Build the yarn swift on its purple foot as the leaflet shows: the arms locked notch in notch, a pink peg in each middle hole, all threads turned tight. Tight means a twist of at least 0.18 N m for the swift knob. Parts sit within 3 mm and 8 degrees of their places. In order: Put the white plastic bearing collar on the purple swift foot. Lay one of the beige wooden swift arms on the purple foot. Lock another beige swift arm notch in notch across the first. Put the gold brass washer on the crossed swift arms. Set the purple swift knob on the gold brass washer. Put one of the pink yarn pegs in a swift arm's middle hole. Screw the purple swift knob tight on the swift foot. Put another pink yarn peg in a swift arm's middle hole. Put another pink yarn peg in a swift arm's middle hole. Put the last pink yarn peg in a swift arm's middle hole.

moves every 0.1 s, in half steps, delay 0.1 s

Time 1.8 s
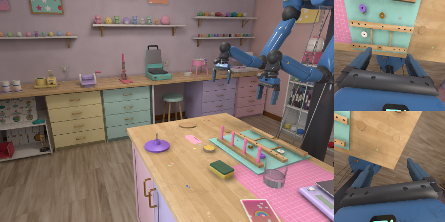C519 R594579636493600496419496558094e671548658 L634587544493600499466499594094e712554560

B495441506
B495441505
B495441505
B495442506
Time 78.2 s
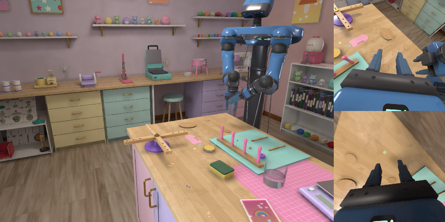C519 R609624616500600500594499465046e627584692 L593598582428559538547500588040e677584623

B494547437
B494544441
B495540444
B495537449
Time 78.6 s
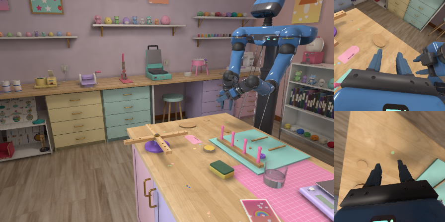C519 R603624621500600500585500448046e635584692 L581598590437559551563500578040e670584615

B495533455
B496529460
B496525465
B496522470
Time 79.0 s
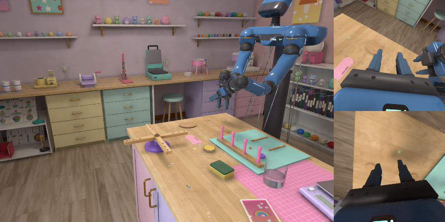C519 R598624625500600500577499437046e640584692 L573598598444559559573500568040e665584611

B497517477
B498512483
B499508489
hold
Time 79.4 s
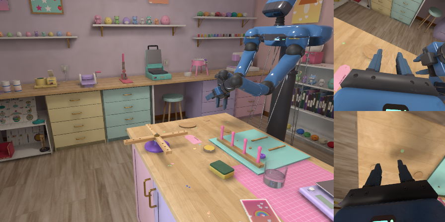C519 R597624627500600500573500432046e642584691 L570598602448559562577500564040e663584609

B500503499
B501508500
B503516500
B504524500
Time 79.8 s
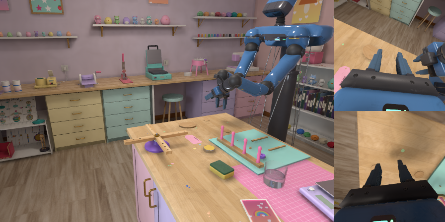C519 R597624626500600499573499431046e643584688 L569597601449559562578501563040e664584606

B504530500
B505536500
B506542500
B507548499
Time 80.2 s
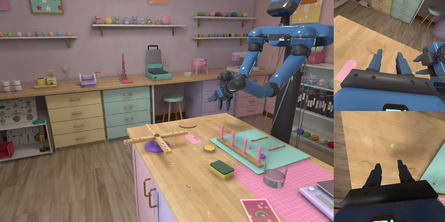C519 R600624611500600499573499431046e646584672 L572598586449559563578500563040e667584590

B508552499
B508556500
B509561500
B509564499
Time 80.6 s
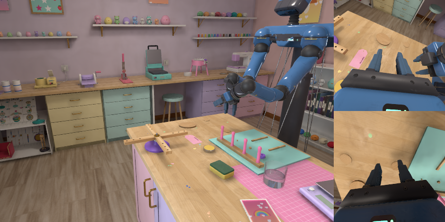C519 R605624591500600499573499431046e650584654 L577598566449559563578500563040e671584572

B510565499
B510566500
B510568500
B510568500
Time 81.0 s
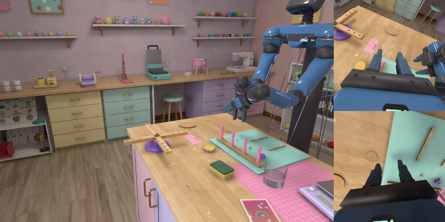C519 R612624559500600499573499431046e658584618 L584598534449559563578500563040e679584536

B510566499
B509564499
B509562500
B509559500
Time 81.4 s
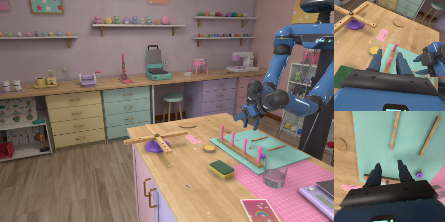C519 R618624530500600500572500431046e665584590 L590598504449559563578500563040e685584507

B508556499
B507551499
B507545500
B506539500
